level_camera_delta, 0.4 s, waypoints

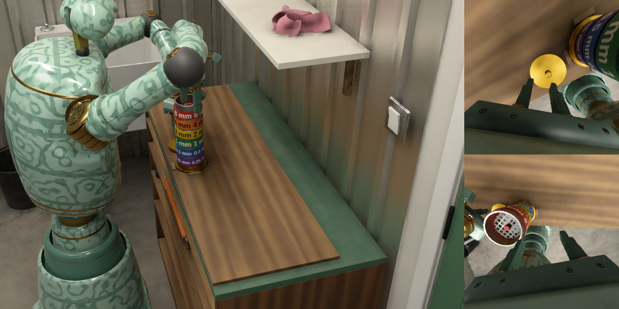R -124 792 1491, 1 100 1, 52 0 -85, 71. L -183 993 1699, 0 100 0, -47 0 -88, 33. Base. Camera 1076, 0 55 84, 100 0 0

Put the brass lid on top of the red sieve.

R513499425499500500500 L506504481500500500500 B500500500
